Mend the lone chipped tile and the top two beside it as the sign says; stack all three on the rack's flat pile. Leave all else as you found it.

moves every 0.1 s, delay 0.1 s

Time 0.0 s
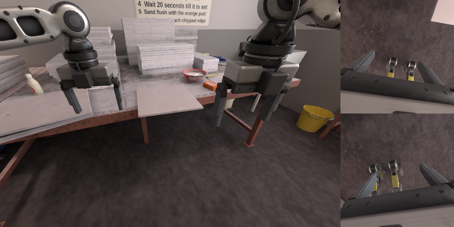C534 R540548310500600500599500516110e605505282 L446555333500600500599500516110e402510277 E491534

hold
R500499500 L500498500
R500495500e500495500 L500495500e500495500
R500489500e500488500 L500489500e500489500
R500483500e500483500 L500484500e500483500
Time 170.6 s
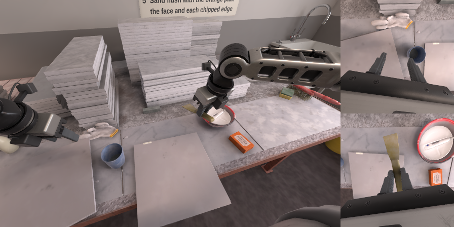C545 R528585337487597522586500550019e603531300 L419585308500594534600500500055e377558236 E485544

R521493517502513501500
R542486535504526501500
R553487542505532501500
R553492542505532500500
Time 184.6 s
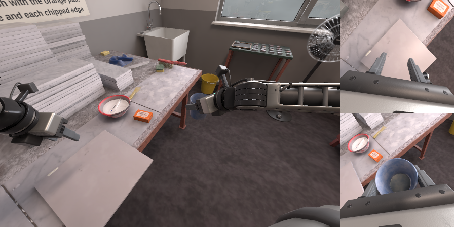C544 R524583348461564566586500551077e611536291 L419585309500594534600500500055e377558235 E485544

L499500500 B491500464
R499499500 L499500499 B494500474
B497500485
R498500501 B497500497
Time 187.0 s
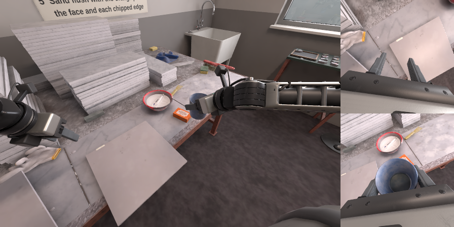C545 R524583348461565566586500550077e612536289 L419585308500594534600500500055e377557236 E485544

hold
R499501501
L501500500
hold
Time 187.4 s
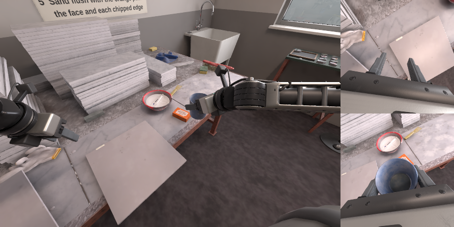C545 R524583348461564566586500551077e613536289 L419585308500594534600500500055e377558236 E485544

hold
hold
hold
E504499
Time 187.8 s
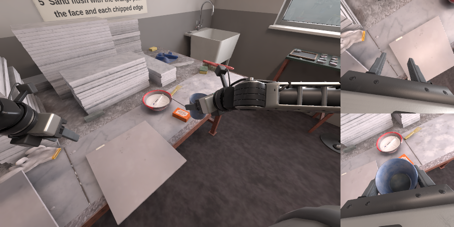C545 R524583348461564566586500551077e613536289 L419585308500594534600500500055e377558236 E485544

E521496
E542493
E553492
E543493
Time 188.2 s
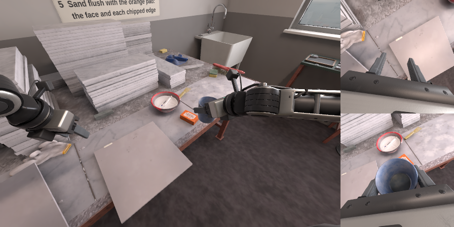C544 R536583344468564570591500542077e618536277 L427585316503594534600500490055e378558248 E491543

hold
hold
hold
hold
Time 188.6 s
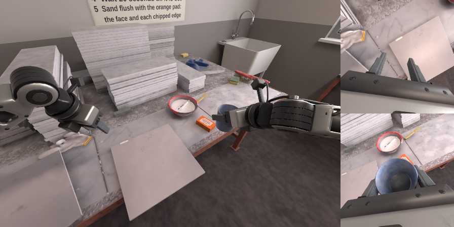C542 R549583339476564573595500531077e623537262 L438586323507594533598500479055e381558262 E497542

hold
hold
R512510522500510500500
R525520544500519500500
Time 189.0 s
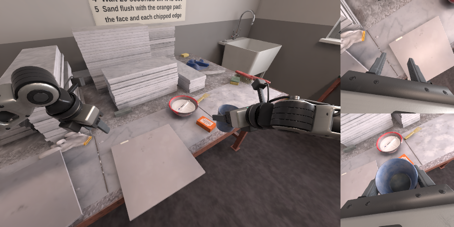C542 R549584340477564573596501529077e623537262 L438586324507594534598500478055e382558262 E498542

R530525554500522500500
R530524553500523500500
R530523552500523500500e476511533
R530523552500523499500e472510534
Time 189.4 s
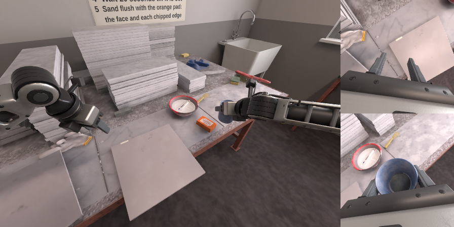C542 R562594363502565576600501496077e616541274 L438586324507594534598500478055e382558262 E498542

R531523552501524499500e468512534
R529524550501523500500
R525526543500520500500
R520528534500516500500
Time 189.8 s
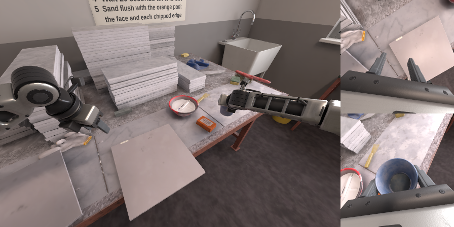C542 R575604384528564571593500464077e603547288 L438586323507594533598500478055e382558262 E498542

R512533519500509500500
R504536507
R500531501
R499522500e491508502
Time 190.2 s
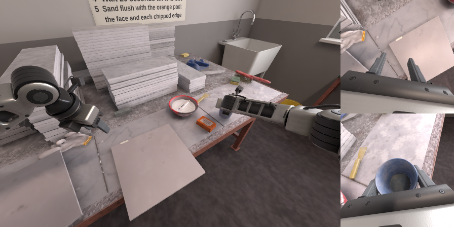C542 R579619391536565567588500453077e591555295 L438585324507594533598500478055e381558262 E498542

R500511499
R500503499500500500531
hold
hold
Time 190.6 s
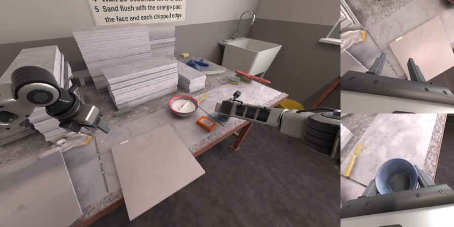C542 R579623391536564568588500453093e588557295 L438586324507594534598500478055e382558262 E498542

hold
hold
hold
R500483501
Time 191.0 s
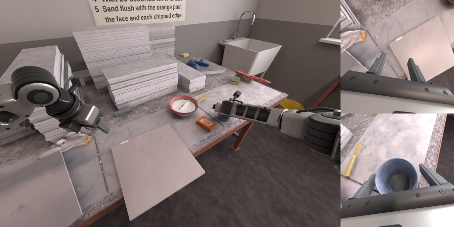C542 R579623391536565568588500453108e588557295 L438586324507594533598500478055e382558262 E498542

R500467500
R496460497500502500500
R490464493500504500500
R476468487500508500500e497487505
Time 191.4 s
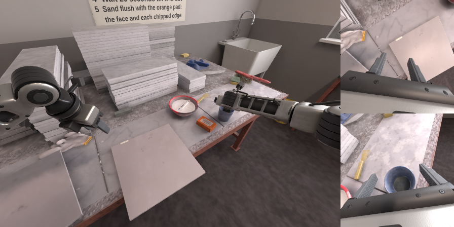C542 R577610390537564567588500452108e592552295 L438586324507594533598500478055e381558262 E498542

R465475480500511500500e487491510
R458487475500513500500e478497513
R457499473500515499500e470505514
R456512473500515499500e462512514
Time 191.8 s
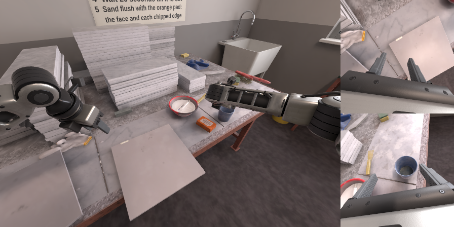C542 R563602381547564560578500438108e588549298 L438586324507594533598500478055e382558262 E498542

R459520475500514500500
R475515485500509500500
R491505495
hold
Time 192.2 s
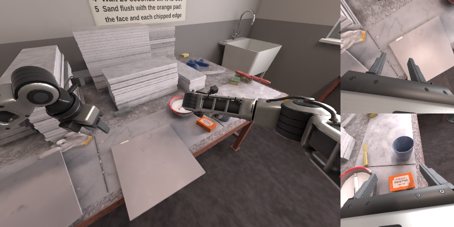C542 R549607373557564552567500426108e574554302 L438586324507594533598500478055e382558262 E498542

hold
R501517501
R501535502500499500500
R501542502
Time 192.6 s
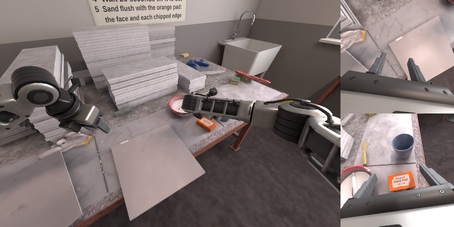C542 R549612373557564552567500426108e573555302 L438586324507594534598500478055e382558263 E498542

R500537502e487515497
R500532501
R499525501
R500515500
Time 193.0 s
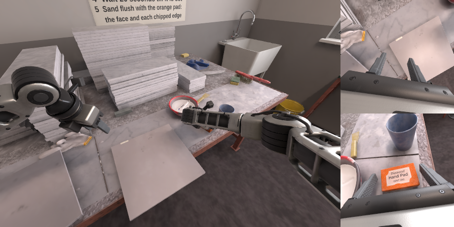C542 R549627374557564552568500426108e567563301 L438586324507594534598500478055e382558262 E498542

hold
hold
R500500500500500500497
hold
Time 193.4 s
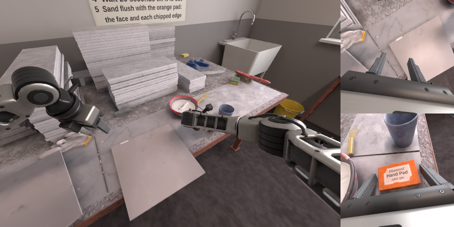C542 R549630374557564552568500426107e566565300 L438586324507594533598500478055e382558262 E498542

R500500500500500500497
hold
R500500500500500500497
hold
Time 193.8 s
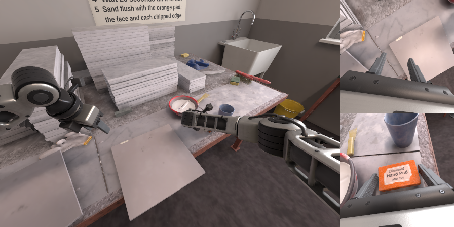C542 R549630374557564552568500426099e566565300 L438586324507594533598500478055e382558262 E498542

R500500500500500500497
hold
R500500500500500500497
hold
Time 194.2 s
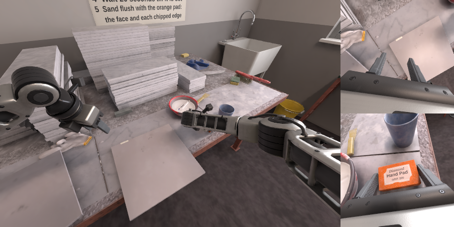C542 R549630374557564552568500426096e566565300 L438586324507594533598500478055e382558262 E498542

R500500500500500500497
hold
R500500500500500500497
hold
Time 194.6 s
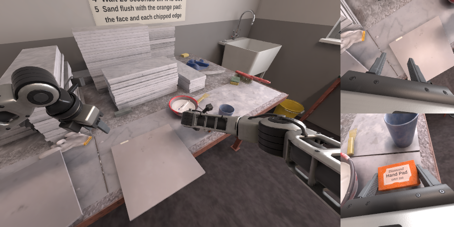C542 R549630374557564552568500426089e566565300 L438586324507594533598500478055e382558262 E498542

R500500500500500500497
hold
R500500500500500500497
hold
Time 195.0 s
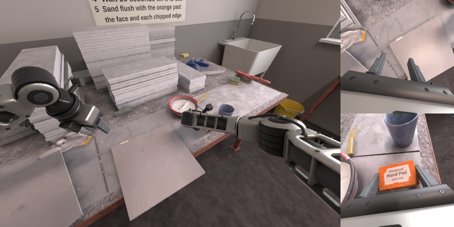C542 R549630374557564552568500426085e566565300 L438586324507594533598500478055e382558262 E498542

R500500500500500500497
hold
R500500500500500500497
hold
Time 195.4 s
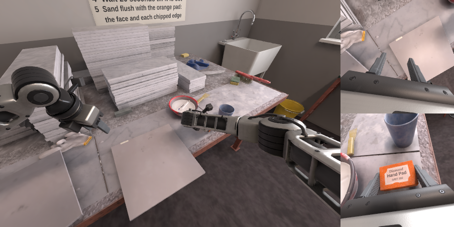C542 R549630374557564552568500426082e566565300 L438586324507594533598500478055e382558262 E498542

R500500500500500500497
hold
R500500500500500500497
hold
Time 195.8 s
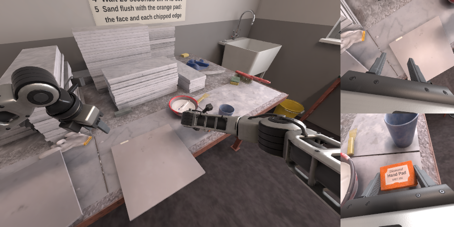C542 R549630374557564552568500426079e566565300 L438586324507594533598500478055e382558262 E498542

R500500500500500500497
hold
R500500500500500500497
hold
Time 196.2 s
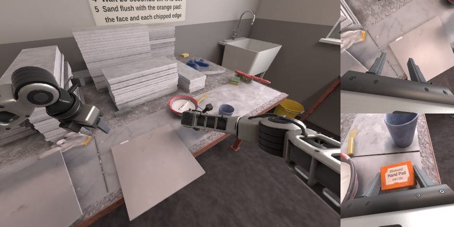C542 R549630374557564552568500426077e566565300 L438586324507594533598500478055e382558262 E498542

R500500500500500500497
R500498500 L497500500500499500500
R498487499500499500497 L480500499500495500500
R493475496500496500500 L461500499500491500500
